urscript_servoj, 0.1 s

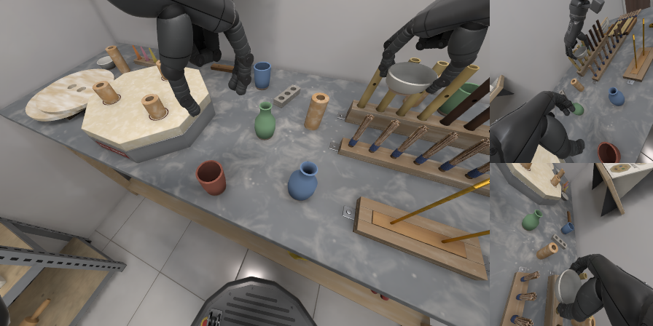R joints 142 52 -96 102 96 -69 3, 589 -203 172, 19 -18 -97, 70 71 0, 59, tips 15 10 124, 24 85 126, 7 85 125, -10 43 56, -22 42 51. L joints 143 47 -77 117 105 -81 37, 446 98 219, 0 1 -100, -77 64 0, 55, tips 15 -11 124, 24 -81 125, 6 -82 125, -10 -40 66, -21 -39 59. Torso joints 80. Base. Camera 251 14 358, 54 16 -83, 18 -98 -7
servoj([2.4786, 0.9054, -1.6706, 1.7780, 1.6803, -1.1999, 0.0445]) # right
rq_move(97) # right
set_thumb([0.015, 0.010, 0.124]) # right
set_index([0.024, 0.085, 0.126]) # right
set_middle([0.007, 0.085, 0.125]) # right
set_ring([-0.010, 0.043, 0.056]) # right
set_little([-0.022, 0.042, 0.051]) # right
servoj([2.4941, 0.8233, -1.3507, 2.0422, 1.8376, -1.4121, 0.6483]) # left
rq_move(109) # left
set_thumb([0.015, -0.011, 0.124]) # left
set_index([0.024, -0.081, 0.125]) # left
set_middle([0.006, -0.082, 0.125]) # left
set_ring([-0.010, -0.040, 0.066]) # left
set_little([-0.021, -0.039, 0.059]) # left
set_torso([0.080])
set_base([0.000, 0.000, 0.0000])

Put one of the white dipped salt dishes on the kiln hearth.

servoj([2.4798, 0.9075, -1.6702, 1.7794, 1.6805, -1.2013, 0.0442]) # right
rq_move(137) # right
set_thumb([0.015, 0.021, 0.124]) # right
set_index([0.024, 0.078, 0.125]) # right
set_middle([0.006, 0.079, 0.124]) # right
set_little([-0.021, 0.041, 0.051]) # right
servoj([2.4952, 0.8218, -1.3500, 2.0428, 1.8381, -1.4122, 0.6506]) # left
set_thumb([0.015, -0.012, 0.124]) # left
set_middle([0.006, -0.081, 0.125]) # left
set_ring([-0.010, -0.040, 0.065]) # left
set_base([0.011, 0.043, 0.0003])
